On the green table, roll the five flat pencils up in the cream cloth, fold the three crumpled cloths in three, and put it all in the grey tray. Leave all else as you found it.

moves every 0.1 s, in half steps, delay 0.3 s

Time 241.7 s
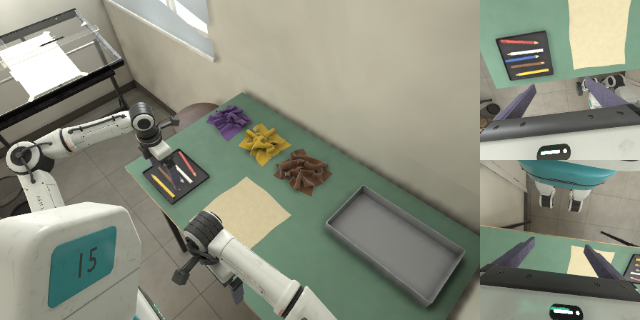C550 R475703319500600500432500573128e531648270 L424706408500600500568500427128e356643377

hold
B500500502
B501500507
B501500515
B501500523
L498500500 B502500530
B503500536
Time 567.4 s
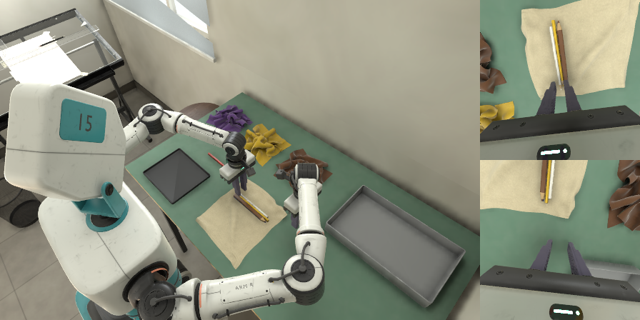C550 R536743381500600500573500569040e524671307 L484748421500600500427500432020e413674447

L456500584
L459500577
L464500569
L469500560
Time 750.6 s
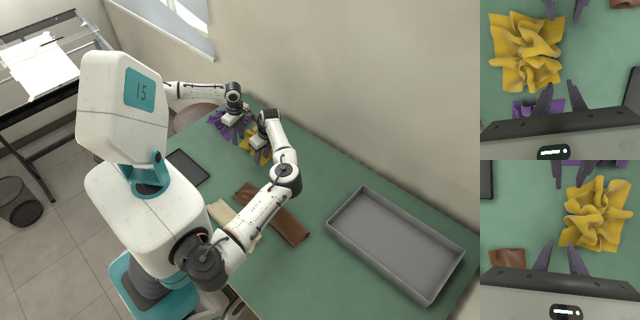C550 R506750460487598513578502563036e521676377 L482750488500600500437500422036e408674481

R500514502 L500514502
R500512500 L500512500
R500512500 L500510500
R500510500 L500510500
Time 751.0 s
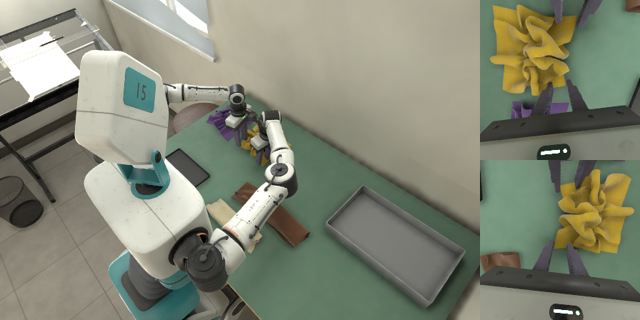C550 R507754462488598513580502560033e518678379 L485754490500600500443500418036e411676480

R498508500 L500510500
R500506500 L500506500
R500504500 L500504500
R500504500
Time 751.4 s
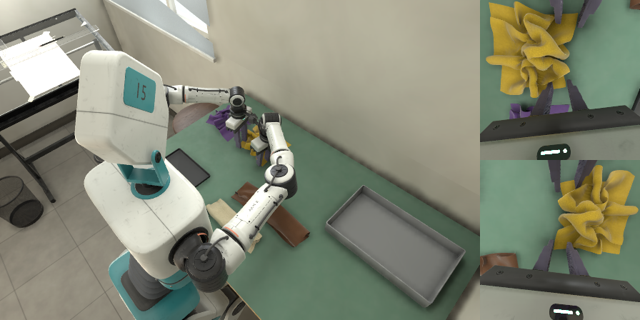C550 R507757462488598513580502560033e518680379 L485757490500600500443500418036e411677481

hold
hold
R502504500498500500497 L500502502498500500496
R502504502 L502502504e504492498
R504504503500500500496 L502502504e504496500
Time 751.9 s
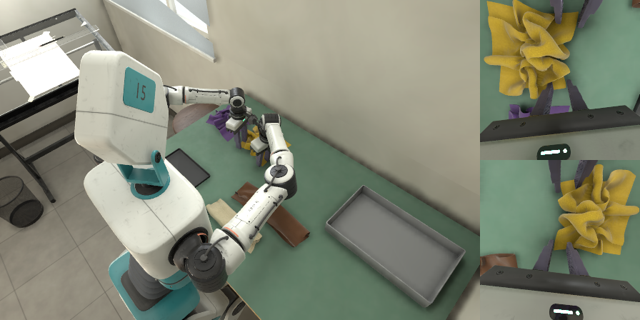C550 R507757462488598513580502560033e518680379 L485758490500600501443501418036e411678480

L503502506500500500496e502498498
R504504503 L502502504500500500496e506502499
R504504502500500500496 L502502504500500500496e506504499
R504504503 L502502504500500500496
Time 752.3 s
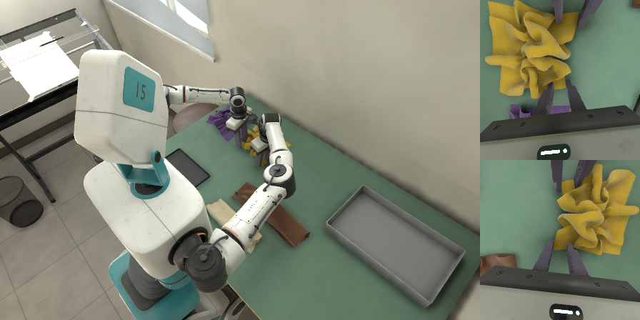C550 R508757462488598513580502560031e517680379 L485758491500600500443500418030e412677480

R504504503498500500496 L503502506500500500496
L503502506500500500496
R504504502500500500496 L502502504500500500496
R506504503 L502502504500500500496
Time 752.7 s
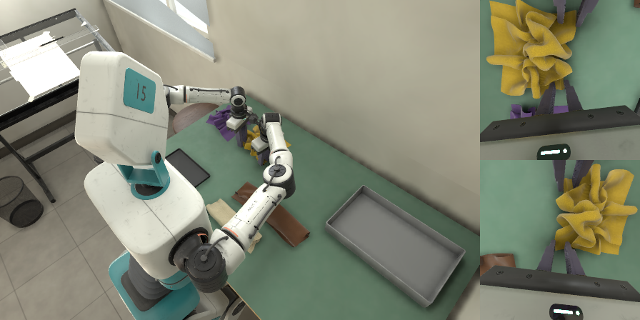C550 R508757463488598513580501560021e517681380 L486758491500600500443500418022e412677480

R506504503500500500496 L504502503500500500496
R507504505 L505502505500500500496
R507502505500500500497 L505502507500500500496
R507504505 L505502505
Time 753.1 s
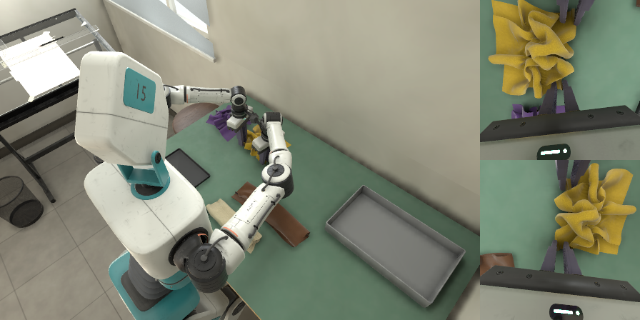C550 R509757464488598513580502560012e516681380 L486758492500600500443500418013e413678480

R504504502500500500497 L502502504500500500497
hold
L500502502500498500497
hold
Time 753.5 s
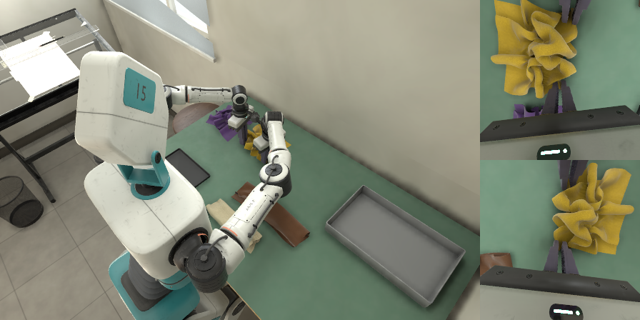C550 R510757464488598513580502560006e515681381 L487758493500600500443500418003e414678480

hold
R502500500500500500497 L500498500502502500504
R504494498500500498500 L500492498
R507490491500500496500 L500486496502502498500
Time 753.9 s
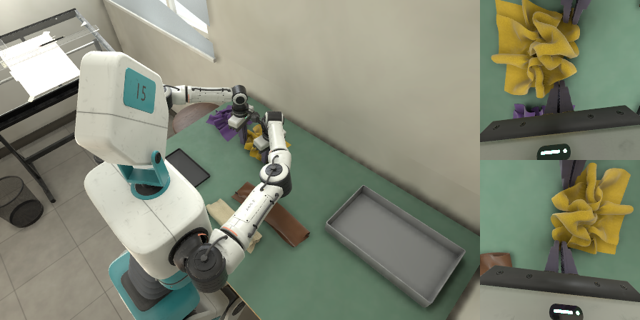C550 R510757464488598513580502561006e515681381 L487758493500600500443500418002e414678480

R509482489502498496500 L499480492502504498500
R507474487503498494500 L499472490502504498500
R506472485501498494500 L499470490503504496500
R507470487502498496500 L497470490503504496500
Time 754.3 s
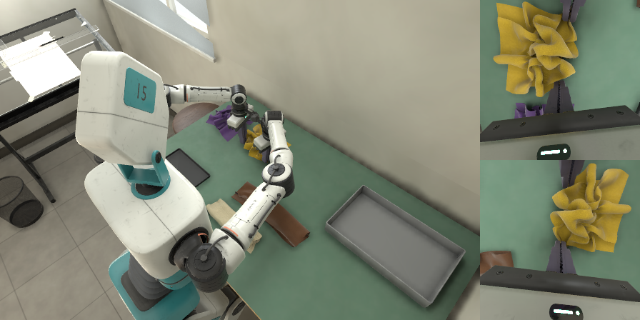C550 R511755463489599513579500561003e516680380 L487756493501600501442502418002e413677480

R507472487502498496500 L497472490503504496500
R507474487501498494500 L499474492502504498500
R505478489502498496500 L499478492502504498500
R503484494502498498500 L499484494
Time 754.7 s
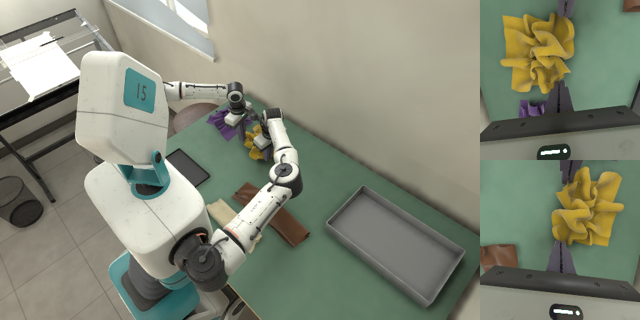C550 R512749460493599515578496562003e521675376 L486749490504600504440506420002e409674481

R502488496e503486496 L500490496502502500500
R502494498 L500494498
hold
hold
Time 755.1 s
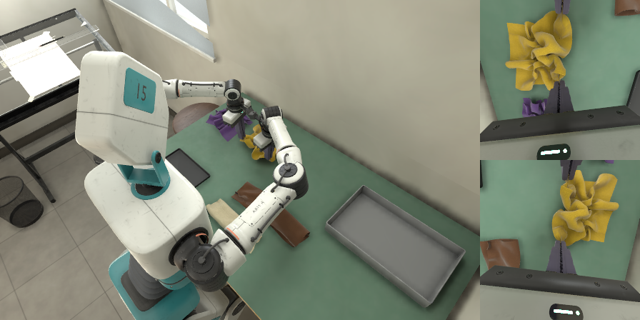C550 R513745458496599516577493563003e524671373 L486745489506600505438508422002e407672481

R500500500500500498500
hold
hold
R504496498 L502496500502500498500
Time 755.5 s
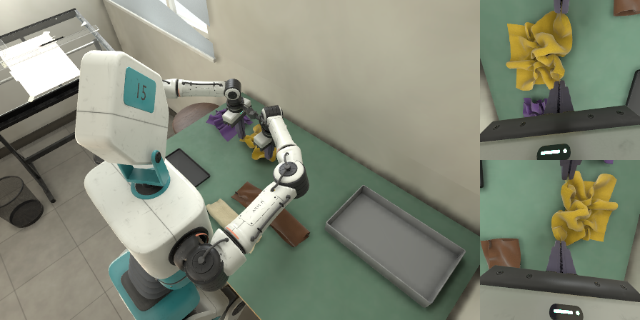C550 R513744458496599516577493563003e524670373 L486744489506600506438508422002e407671481

R506488497502498498500 L504488500502502498500
R512478497502498496500 L506476501503502496500
R517468494503500494500 L508468501505504495500e496480498
R521460493503500492500 L512460501505504495500e496474497
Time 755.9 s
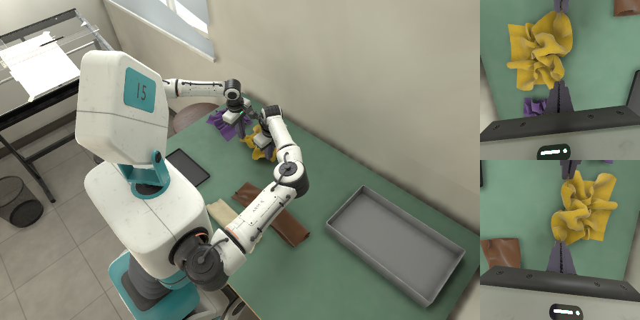C550 R514744458497599516577492563003e524669373 L486744489507600507438509422002e407671481

R525454491503498490500 L514454500507504493500
R529448490505498489500 L516450502509506493500
R531444490505498487500 L518444502509506493500
R533444488505498487500 L518442500509504491500
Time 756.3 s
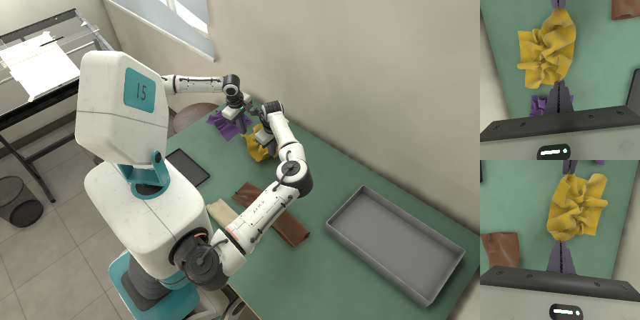C550 R518736457503598519576486564003e526665370 L489736489511599510436515425002e406667481

R533444488505498487500 L518444500509504491500
R535444488505498487500 L520446500509506491500
R533448490505498487500 L520446502509506493500
R533452490505500489500 L518454502509504493500e503476494
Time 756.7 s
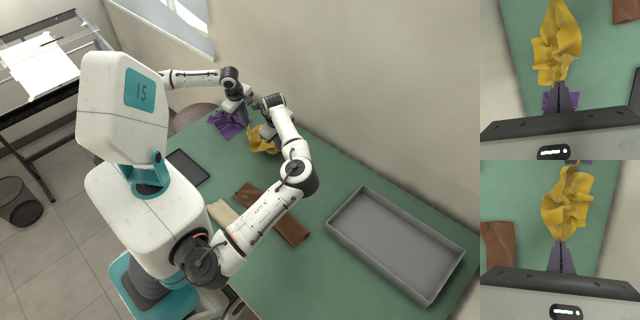C550 R525724454511597522573477564003e528658365 L492724489517597517435524428002e406663480

R529458490505500489500 L520458502509502493500
R529462490505500489500 L520462500507502493500
R531466490505500491500 L520464500507502493500
R533466490505500491500 L520466502507502493500
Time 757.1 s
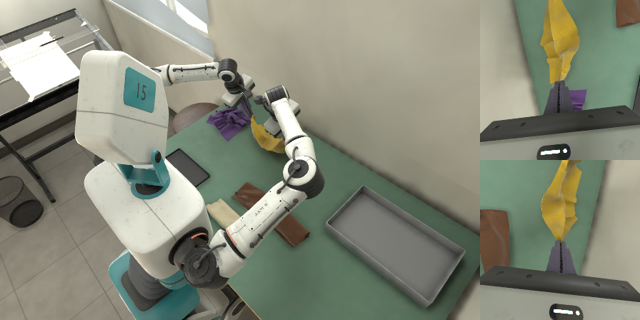C550 R531714452519595526570469564003e529652360 L496714489523595522434532432002e406658479

R533466490505500491500 L522466501507500493500
R535464490507500491500 L524464501507500491500
R535464490507500491500 L526464501509502491500
R537466490505502491500 L528466501509502493500
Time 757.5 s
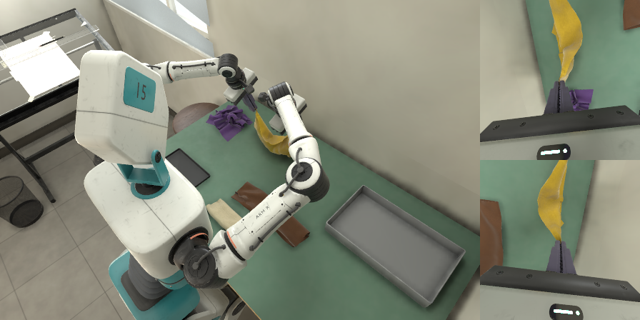C550 R538705450525592529568461562003e531648355 L501705489528592527434539435002e408655478

R537466492505502489500 L528466501509502493500
R537468492505500489500 L526468499507500491500e511482489
R535470490505500491500e501486478 L526468499507500491500
R533470490507500493500 L524470501507502493500
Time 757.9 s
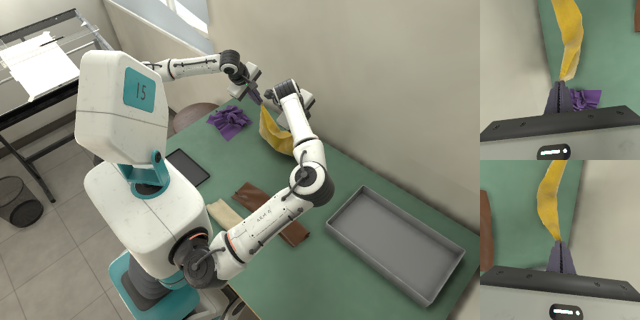C550 R547697447533588534565453560003e532645350 L507697490534588532437547439002e410652476

R531472492505500493500 L524474501507502495500
R529476492505500493500 L522478499505500495500
R525480493503502494500 L518478500505500493500
R521484493503500494500 L516480500
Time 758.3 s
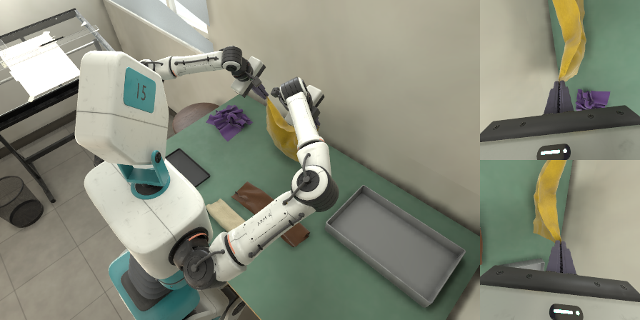C550 R555690445538584538562446558003e533642346 L513690490539584537439554442002e413649474

R518486496 L512486501503500496500
R512490497502500498500 L510490501
R506494499502502498500 L506494501
R504496500
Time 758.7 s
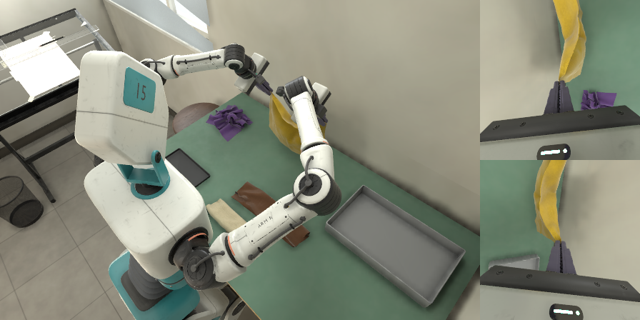C550 R560686444542582540559442556003e534642343 L517685490542582539441557444002e416647472

L500500500502500500500
hold
hold
hold
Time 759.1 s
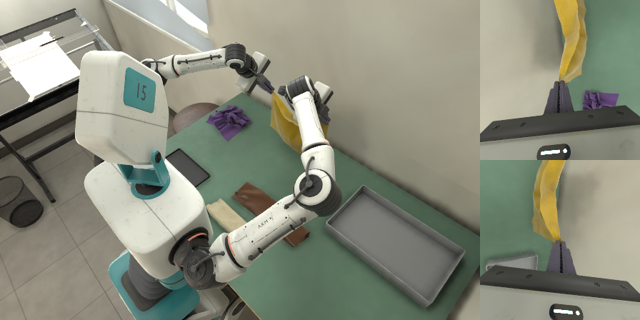C550 R562684443543581540559441555003e534641342 L518684490543581540441559444002e416647471

hold
hold
hold
hold
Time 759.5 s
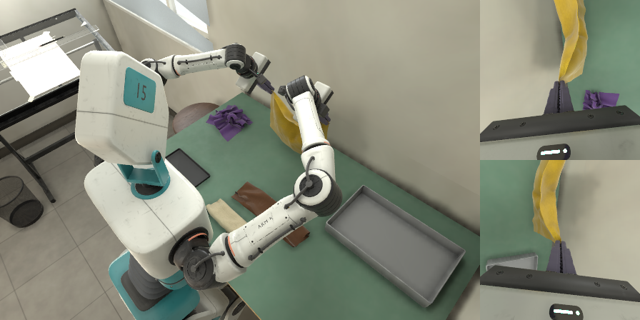C550 R562684443543581540559441555003e534641342 L518684490543581541441559445002e416647471

hold
hold
hold
hold
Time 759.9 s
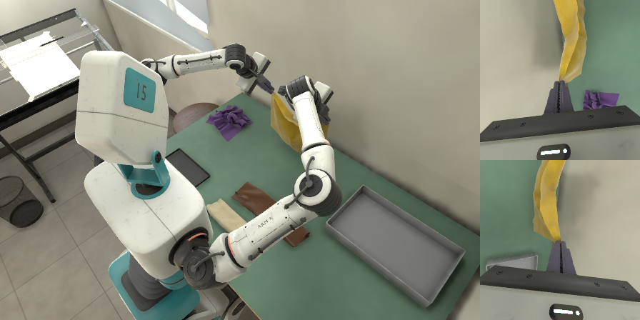C550 R562684443543581540559441555003e534641342 L518684490543581541441559445002e416647471

hold
hold
R502500502 L502500502
R504502502 L502500504
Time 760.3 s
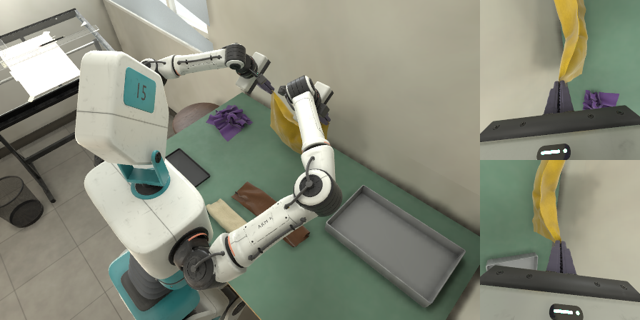C550 R562684443543581540559441555003e534641342 L518684490543581541441559445002e416647471

R508502503502500498500 L505502507
R515502504 L508502513502500498500
R519504506502500498500 L508502515503502496500
R519504508504500498500 L508504519
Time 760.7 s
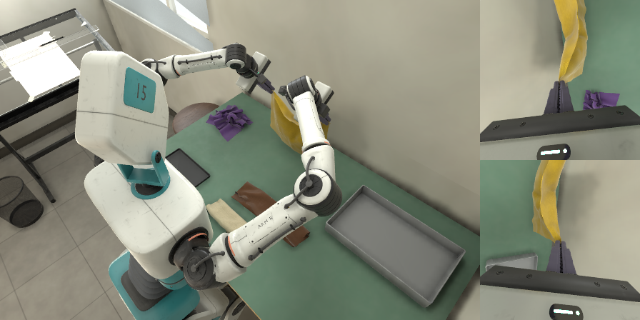C550 R562685444543581540559441555003e534641342 L518684490543581541441559444002e417647471

R519504510503500496500 L511506521504500498500
R521506510 L512506519
R521506508504500498500 L510506519503500496500
R521504508504500498500 L510504519
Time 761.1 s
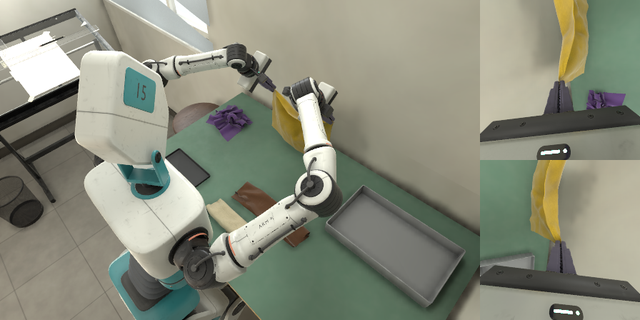C550 R566685445545579542558439554003e534643342 L520685494544579542442561446002e417648472

R517506506504498498500 L508506515502500498500
R513508507502500498500 L507506511502500498500
R511506505502500498500 L505508509
R506506503 L503508508
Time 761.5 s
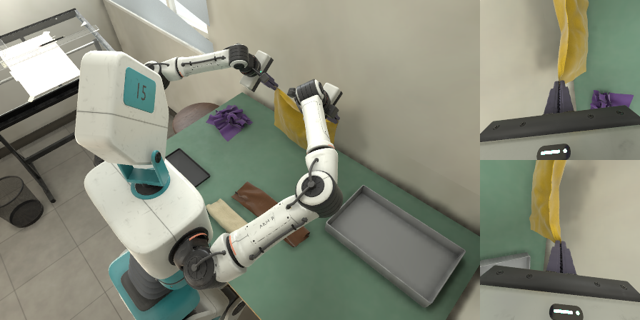C550 R570686447546578543557437553003e535644343 L522686498546578543443563447002e418650472

R504508500 L502508504
R502510500 L500508500
R498512498498500500500 L498510498
R498512498 L498514498
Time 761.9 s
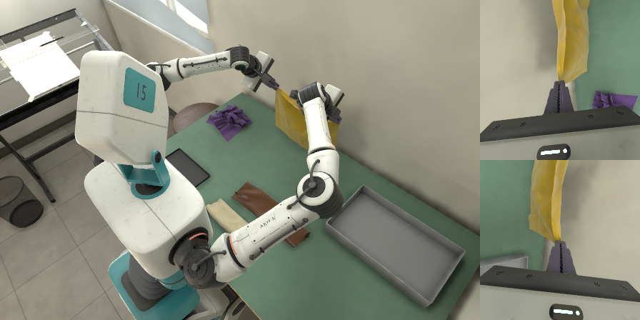C550 R573688448547577544556436552003e536646343 L523688500547577544444564447002e418651472

R496514498498500502500 L498516498498500502500
R496516497 L496516497e500498500
R495518495498500502500 L495516495498500502500
R495516495496500502500 L493514495496500502500
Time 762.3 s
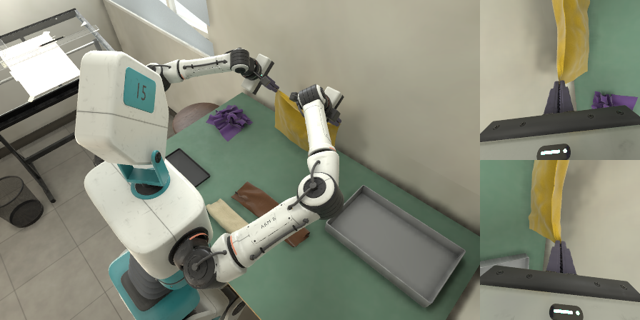C550 R573690448547577544556436553003e536647343 L523690500547577544444564447002e418652473

R491518493497500504500 L491518493497500504500
R487520490497500504500 L487520490497500504500
R482520482495500507500 L482522482495500507500
R477520477493500507500 L477522477493500507500
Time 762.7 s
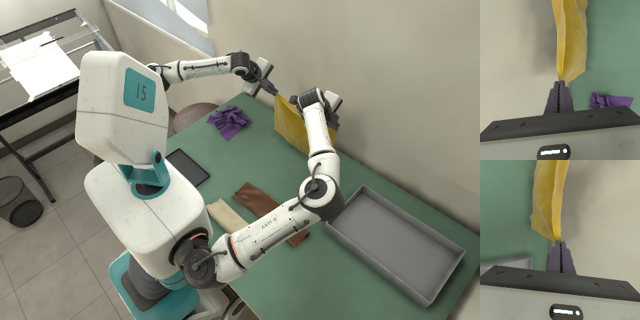C550 R571695446545579542557439554003e537648343 L522694499545579542442561446002e418653473

R473522473491500509500 L473522473491500509500
R470524471491500509500 L471522473491500509500
R471524473491500509500 L471522473491500509500
R473524473491500509500 L471524473491500509500
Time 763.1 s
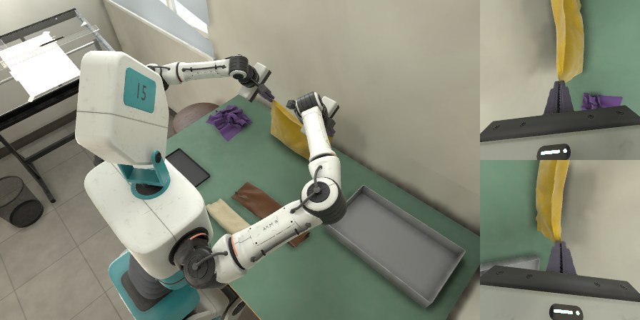C550 R568699443541582539560443556003e538648341 L518699495542582539440557444002e416654474

R473524475493500509500 L473524473493500509500e488498503
R473524475493500507500 L473526475493500507500
R473526473493500507500 L473524475493500507500
R473526475493500507500 L473526475493500509500
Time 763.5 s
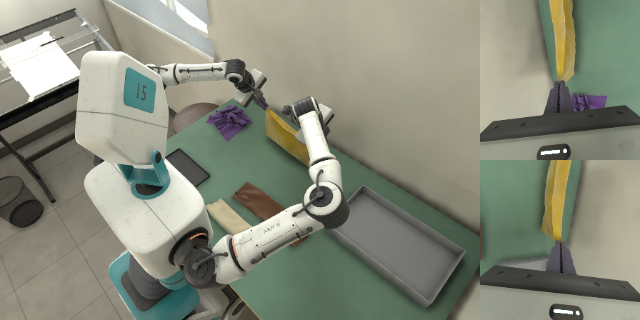C550 R561705436535588533564452560003e539649339 L511705488535588533436548440002e414655476

R475526475493500507500e501498492 L473526475493500509500
R473526473493500507500 L473528475493500507500
R471526475493500509500 L473528473493500507500
R473526475493500509500 L473526473493500507500
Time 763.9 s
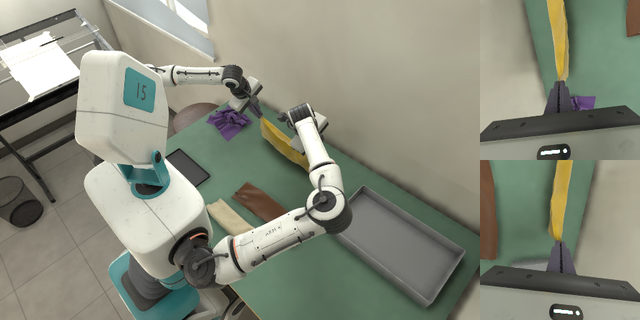C550 R554710431531591529566458562003e540650336 L505710483530591529434542438002e411655477

R473526473493500507500 L473526475493500507500
R473526473493500507500 L473526475493500507500e492502503
R473526475493500507500 L473526473493500509500
R475526475495500507500 L473526475495500509500
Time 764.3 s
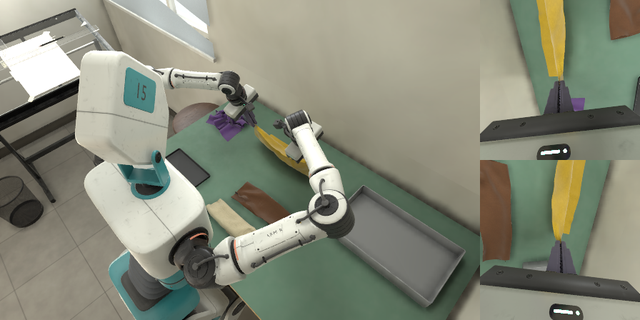C550 R548716425525594524568465564003e541650334 L499716477526594524432535436002e409658478

R475526475495500507500 L473526475495500507500
R473526475493500507500 L475524475493500507500
R475524477493500507500 L475522477493500507500
R475522477493500507500 L475522477493500507500
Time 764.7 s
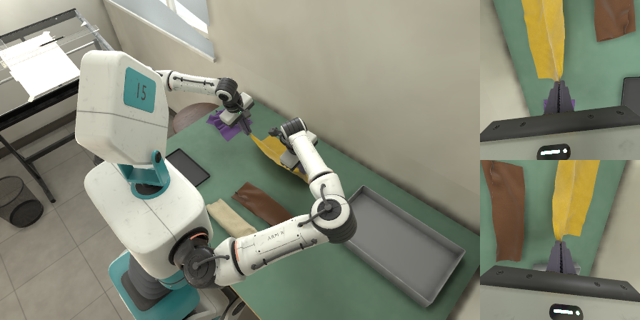C550 R543721420521595521569470566003e542652332 L494721472521596520430529435002e407659479

R475522477493500507500 L475522477495500507500
R475524477493500507500 L475524477495500507500
R475524475493500507500 L473524475493500507500
R473524475495500507500e501502494 L473524475493500507500e492504503
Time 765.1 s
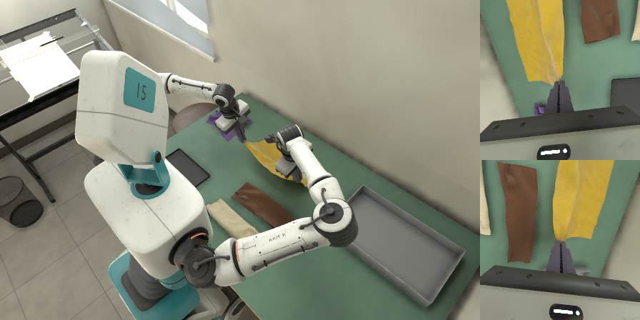C550 R537726414517597516571477567003e543653331 L488726467517597516429523433002e405661480

R473524473495500507500 L473524475493500507500e496500500
R473524473493500507500 L473524473493500507500e494506503
R473524475493500509500 L473524473493500507500
R473524475493500509500 L473524475493500509500
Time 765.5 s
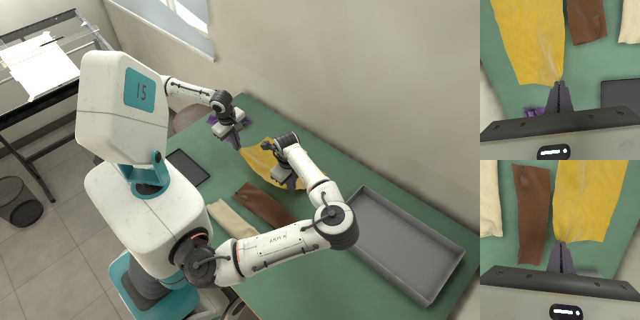C550 R531733408511599511572484568003e543655330 L481733461511599511428515432002e404662481

R473524475493500507500 L475524477493500509500
R475522477493500507500 L475522477493500507500
R478518481495500507500 L477518479495500505500
R482516482495500505500 L480516482495500505500
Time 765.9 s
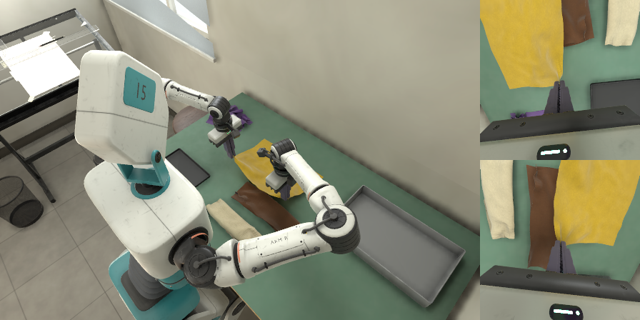C550 R526737403506600506572491568003e544657329 L476737456506600506428509432002e403664481

R484514484497500504500 L484514484497500504500
R486512488497500504500 L486512488497500504500
R491508491 L491508491
R493506495 L493506495498500502500
